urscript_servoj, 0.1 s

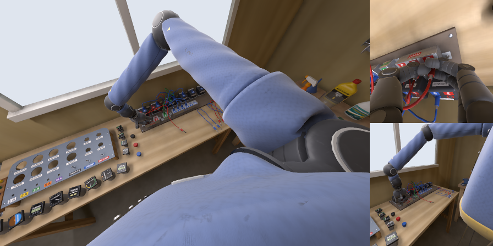R joints 93 -2 -132 91 -65 -12 115, 743 32 52, 26 -27 -93, 38 91 -16, 0, tips 0 -12 157, 15 -4 156, -15 14 161. Torso joints 911. Base. Head -24 57. Camera 119 -31 864, 50 -22 -84, -40 -92 0
servoj([1.6200, -0.0311, -2.2956, 1.5843, -1.1356, -0.2143, 2.0061])
rq_move(255)
set_thumb([0.000, -0.012, 0.157])
set_index([0.015, -0.004, 0.156])
set_middle([-0.015, 0.014, 0.161])
set_torso([0.911])
set_base([0.000, 0.000, 0.0000])
set_head([-0.4109, 0.9875])

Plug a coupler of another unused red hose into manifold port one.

servoj([1.6002, -0.0353, -2.3053, 1.5629, -1.1251, -0.2132, 1.9902])
set_thumb([0.000, 0.007, 0.145])
set_index([0.015, -0.013, 0.150])
set_middle([-0.015, -0.008, 0.149])
set_torso([0.910])
set_head([-0.4091, 0.9870])
